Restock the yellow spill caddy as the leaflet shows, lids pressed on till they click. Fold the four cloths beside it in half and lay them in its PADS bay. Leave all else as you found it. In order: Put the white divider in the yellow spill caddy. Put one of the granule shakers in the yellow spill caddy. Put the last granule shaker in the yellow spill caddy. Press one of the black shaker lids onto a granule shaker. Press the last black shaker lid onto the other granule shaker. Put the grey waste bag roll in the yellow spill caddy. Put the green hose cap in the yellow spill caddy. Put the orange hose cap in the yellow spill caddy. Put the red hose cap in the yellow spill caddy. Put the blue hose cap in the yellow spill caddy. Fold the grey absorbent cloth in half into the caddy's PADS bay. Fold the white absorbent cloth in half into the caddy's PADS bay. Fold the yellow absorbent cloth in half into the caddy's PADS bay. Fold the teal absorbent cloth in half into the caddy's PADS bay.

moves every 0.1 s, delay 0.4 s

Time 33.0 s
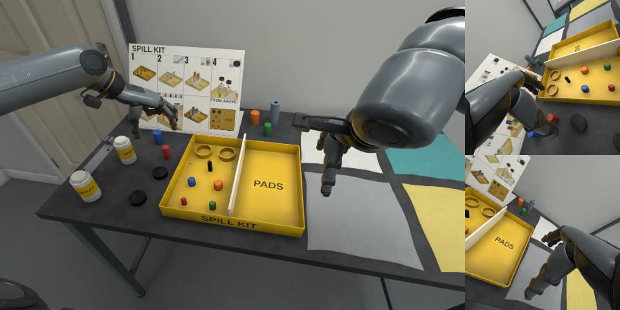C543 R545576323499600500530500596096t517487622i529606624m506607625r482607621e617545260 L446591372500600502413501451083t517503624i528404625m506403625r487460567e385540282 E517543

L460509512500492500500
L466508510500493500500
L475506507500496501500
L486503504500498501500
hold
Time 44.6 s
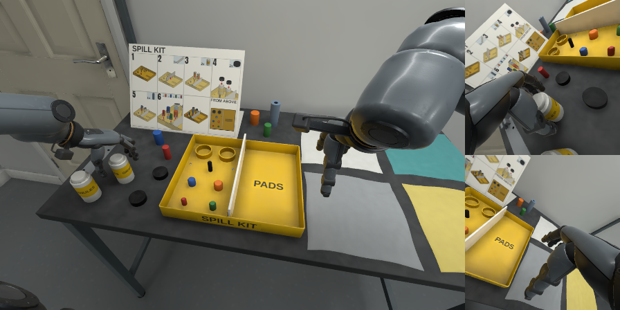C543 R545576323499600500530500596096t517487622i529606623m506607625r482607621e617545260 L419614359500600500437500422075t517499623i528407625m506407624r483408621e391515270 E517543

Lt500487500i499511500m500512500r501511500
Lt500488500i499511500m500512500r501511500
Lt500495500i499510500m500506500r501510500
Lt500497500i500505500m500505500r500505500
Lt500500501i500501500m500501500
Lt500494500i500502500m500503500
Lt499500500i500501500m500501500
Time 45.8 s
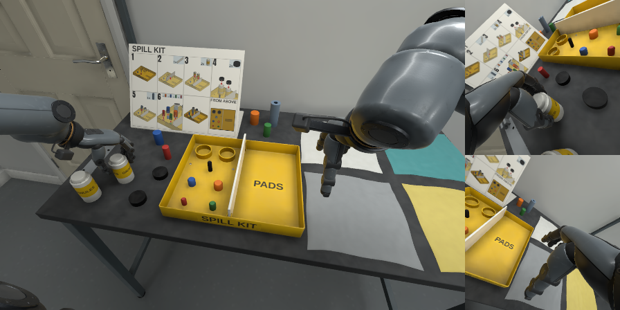C543 R545576323499600500530500596096t517487622i529606623m506607625r482607621e617545260 L419613360500600500437500422045t517483624i526422625m506422624r485422621e390515270 E517543

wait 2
Lt500499500r500501500
Lt500497500i500501500r500506500
Lt500491499i500505500m500502500
Lt501485497i499508499m500504499
Lt501485497i499508499m500505499
Lt501485498i499509499m500507499r500502500
Lt501487498
Lt501488498i499508499m500506499
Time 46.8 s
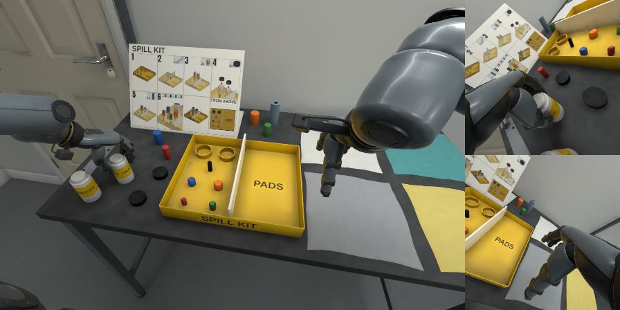C543 R545576323499600500530500596096t517487622i529606623m506607625r482607621e617545260 L419613359500600500437500422043t517482624i526424625m506422625r485427621e391515270 E517543

Lt502490498i500506499m500504499
Lt501493499i500504499m500503499
Lt501495499i500503499
Lt501495500i500503500
Lt501491499i500505500m500504500
Lt501485498i499508499m500505499
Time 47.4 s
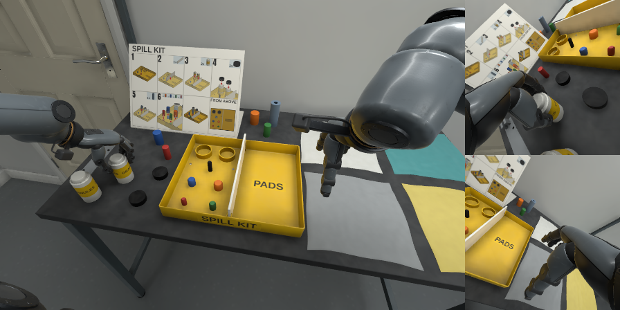C543 R545576323499600500530500596096t517487622i529606623m506607625r482607621e617545260 L419613360500600500437500422041t516481623i526424625m506423625r485429621e391515270 E517543

hold
Lt501485498i499509499m500506499r500501500
hold
hold
hold
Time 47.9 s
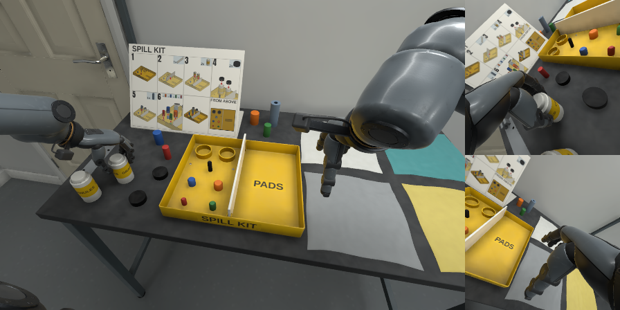C543 R545576323499600500530500596096t517487622i529606623m506607625r482607621e617545260 L419613360500600500437500422041t517482624i526424625m506423625r485429621e390515270 E517543

L500495500t502487498i499507499
L501489500t502489498i500506499m500505499
L501483500t502490498
L500479499i500505499
L500478499i500506499
L500478500t501486498i499508499
L500478500t501485498m500506499e500496491
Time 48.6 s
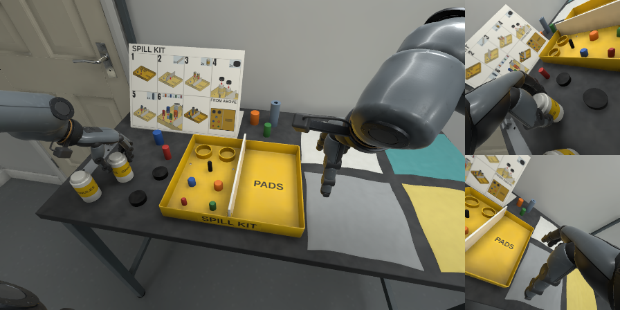C543 R545576323499600500530500596096t517487622i529606623m506607625r482607621e617545260 L419611359500600500437500422041t517482624i526425625m506423625r485430621e391514269 E517543

L500479500e498499490
L500484500i499509498m500506498e499500493
L500490499t501487497i499508498e499501495
L500494500t501488498i500507499
Lm500505499
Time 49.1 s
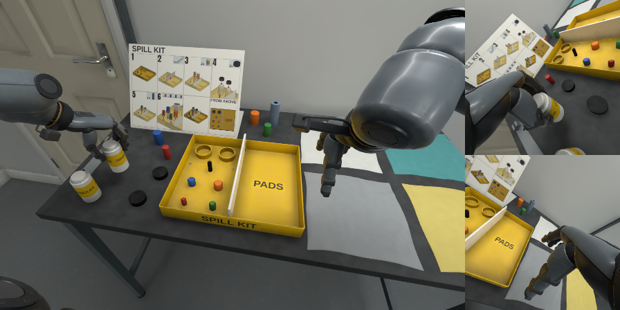C543 R545576323499600500530500596096t517487622i529606623m506607625r482607621e617545260 L419600359500600500437500422041t517481624i526424625m506423625r485430621e392510265 E517543

Lt501485498i499508499
Lm500506499
hold
hold
Lt501486498e496505498
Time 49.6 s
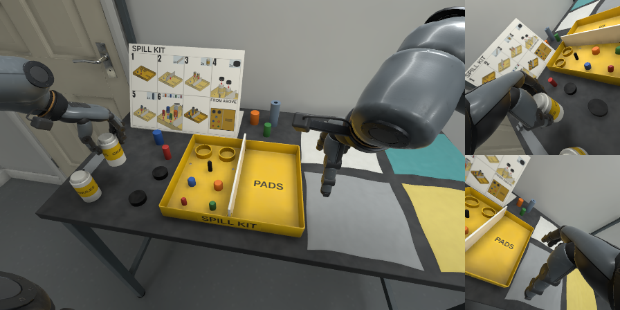C543 R545576323499600500530500596096t517487622i529606623m506607625r482607621e617545260 L419595359500600500437500422041t517482624i526425625m506424625r485430621e392510262 E517543

Lt501487498i500507499m500506499
L505500501t501488498e496505500
L513500503500499500500m500505499e497504503
L521499506500497500500t501489498i500506499
L526498509500496501500
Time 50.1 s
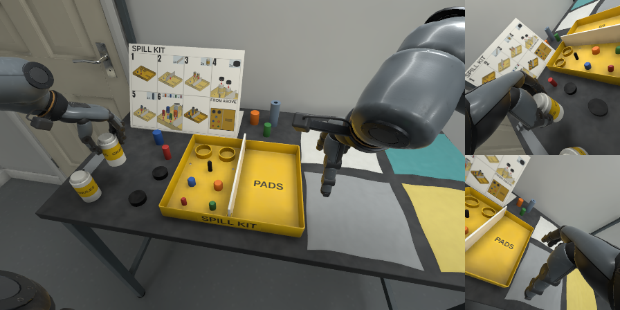C543 R545576323499600500530500596096t517487622i529606623m506607625r482607621e617545260 L419595360500600500437500422041t517481624i526425625m506423625r485430621e391511262 E517543

L530499509500497500500
L531499509500497500500t501488498i500507499
L530499509500496500500t501486498i500508499m500506499
L530499509500496500500m500506498
L530499509500497500500
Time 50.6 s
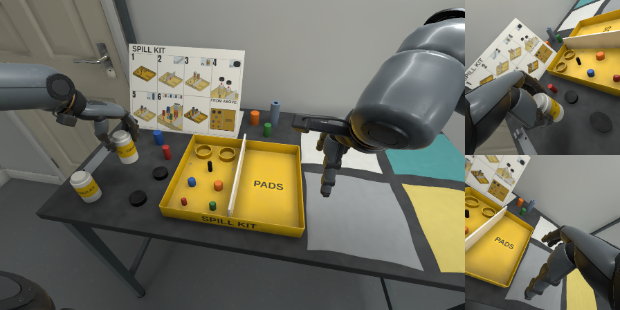C543 R545577323499600500530500596096t517487622i529606623m506607625r482607621e617545260 L428595363500600500440500420041t517482624i526424625m506423625r485430621e390512264 E517543

L530499510501497499500
L530499510501496499500
L529499509500496500500e490556523
L529498510500496500500
L530498510501496500500
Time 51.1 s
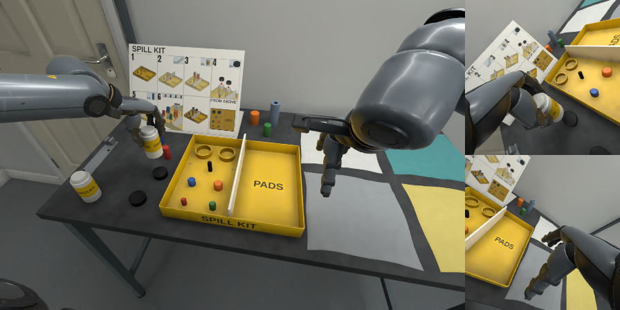C543 R545576323499600500530500596096t517487622i529606623m506607625r482607621e617545260 L445594368499600499445499416041t516482624i526425625m506423625r485430621e388520273 E517543

L531499510501497500500
L531499509500497500500
L531499508500497500500t502487498
L530499509500497500500
L530500509500497500500
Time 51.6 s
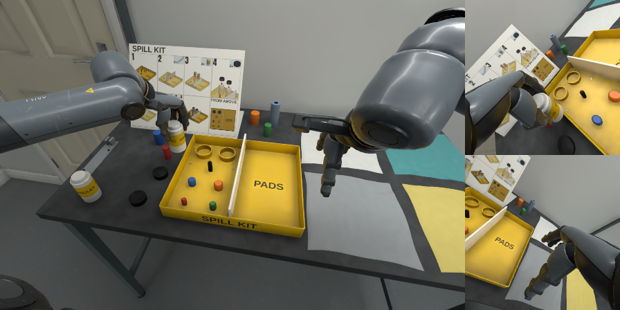C543 R545576323500600500530500596096t517487622i529606624m506607625r482607621e617545260 L462594373500600500452500412041t516482624i526425625m506423624r485430621e386547286 E517543

L530501509500496500500
L530502508501496500500
L530503508501496500500
L528505507500496500500
L526507507500496500500
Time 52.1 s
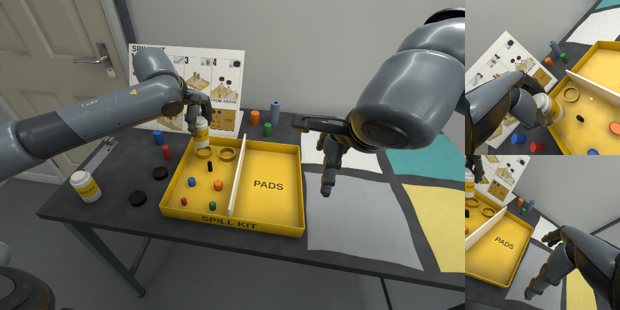C543 R545576323500600500530500596096t517487622i529606623m506607625r482607621e617545260 L479594379499600499457499410041t517482624i526425625m506423624r485430621e396560301 E517543

L519513505500497499500
L510521503
L503522501
L500516500501500500500
L499509499
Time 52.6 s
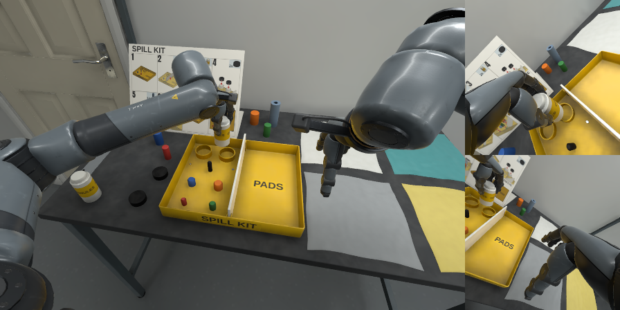C543 R545576323499600500530500596096t517487622i529606623m506607625r482607621e617545260 L494597383499600499464499407041t517482624i526425625m506423624r485430621e410567311 E517543

L501503499
L501500500
hold
hold
hold
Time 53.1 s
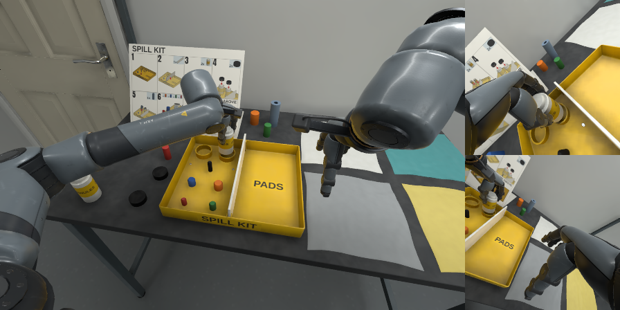C543 R545576323499600500530500596096t517487622i529606623m506607625r482607621e617545260 L496606383500600500465500406041t517482624i526425625m506423624r485430621e412572311 E517543

hold
hold
L499499499
hold
L500499500
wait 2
L501500499
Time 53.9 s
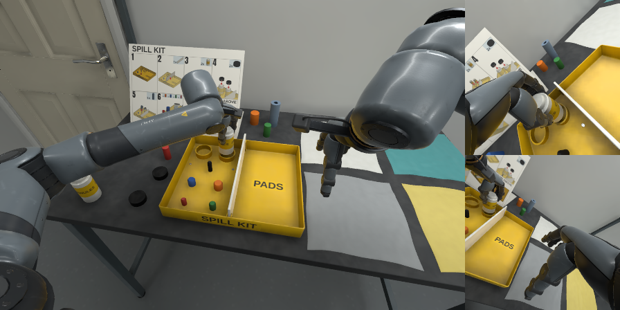C543 R545576323499600500530500596096t517487622i529606623m506607625r482607621e617545260 L496606383500600500465500406041t517482624i526425625m506423624r485430621e412572311 E517543

L501501498
L501501498
L502501499
L501502499
L500503500
L500504500
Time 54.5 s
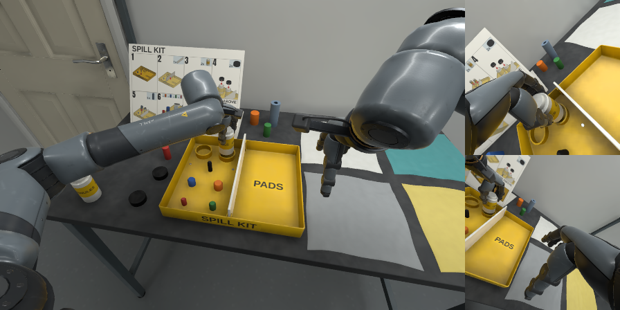C543 R545576323499600500530500596096t517487622i529606623m506607625r482607621e617545260 L496606383500600500465500406041t517482624i526425625m506423624r485430621e412572311 E517543

L500504500
L500504499
L500504499
L500504500
L500503500
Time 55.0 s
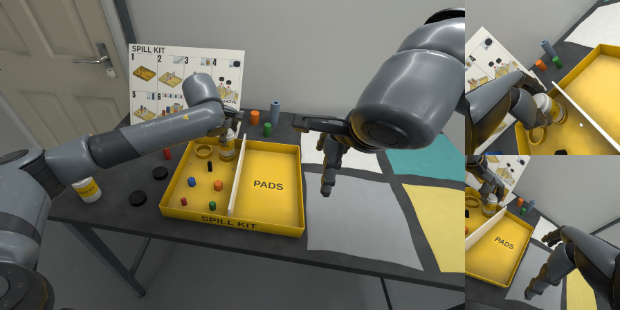C543 R545576323499600500530500596096t517487622i529606623m506607625r482607621e617545260 L497608383500600500465500406041t517482624i526425625m506423624r485430621e412573311 E517543

L500503500
L500503500
L500504499
L500503499
L500503500
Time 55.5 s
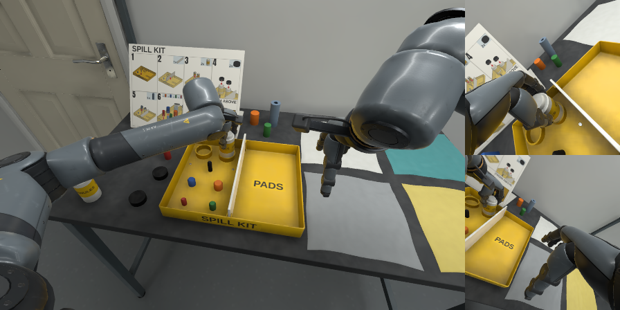C543 R545576323499600500530500596096t517487622i529606624m506607625r482607621e617545260 L497610383500600500465500406041t517482624i526425625m506423624r485430621e412574311 E517543

L500503500
L500504500
L500504500
L500500500
hold
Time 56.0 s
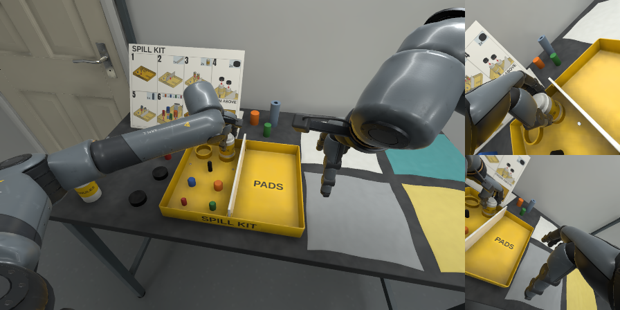C543 R545576323499600500530500596096t517487622i529606623m506607625r482607621e617545260 L497612383500600500465500406041t517482624i526425625m506423624r485430621e412575310 E517543

L500500500
hold
hold
hold
Lt501488498i500506499m500504500
